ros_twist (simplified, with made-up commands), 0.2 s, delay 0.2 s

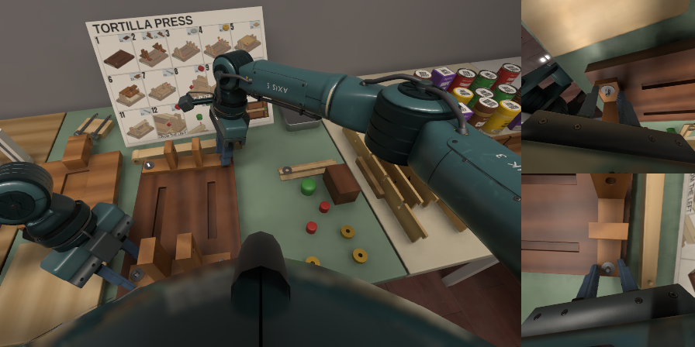R 526 90 58, -8 20 -98, 92 39 0, 33. L 251 215 59, -14 -36 -92, 93 -38 0, 33. Base. Head 0 51. Camera 105 0 504, 63 0 -78, 0 -100 0

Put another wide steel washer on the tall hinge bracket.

right_twist: {linear: {x: 0.000, y: -0.005, z: 0.085}, angular: {x: 0.00, y: 0.00, z: 0.00}}
right_gripper: {position: 0.033}
left_twist: {linear: {x: -0.002, y: -0.001, z: 0.106}, angular: {x: 0.00, y: 0.00, z: 0.00}}
left_gripper: {position: 0.033}
cmd_vel: {linear: {x: 0.000, y: 0.000}, angular: {z: 0.00}}
head: {pan: 0.00, tilt: 0.00}
